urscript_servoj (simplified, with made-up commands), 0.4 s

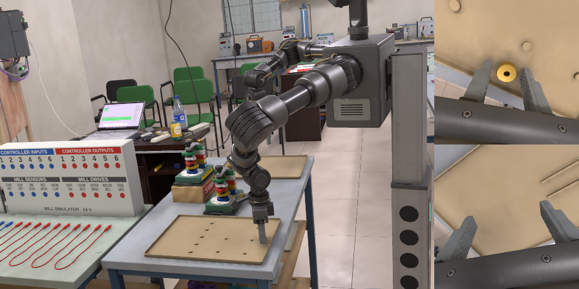R joints 96 23 -116 91 -66 5 76, 551 -200 151, 0 0 -100, 99 -14 0, 86. L joints 75 70 -123 121 -50 -27 -22, 292 430 23, 0 0 -100, 42 -91 0, 39. Torso joints 820. Base. Camera -292 1690 746, 47 -84 -27, -88 -46 -12
right: servoj([1.6673, 0.3993, -2.0168, 1.5914, -1.1583, 0.0806, 1.3270])
right: rq_move(56)
left: servoj([1.3056, 1.2192, -2.1454, 2.1188, -0.8646, -0.4754, -0.3883])
left: rq_move(164)
set_torso([0.820])
set_base([0.000, 0.000, 0.0000])

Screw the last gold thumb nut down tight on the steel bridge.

right: servoj([1.6670, 0.3986, -2.0170, 1.5898, -1.1584, 0.0814, 1.3263])
left: servoj([1.3011, 1.2176, -2.1453, 2.1160, -0.8583, -0.4772, -0.3910])
left: rq_move(234)
set_base([0.000, 0.000, -0.0002])
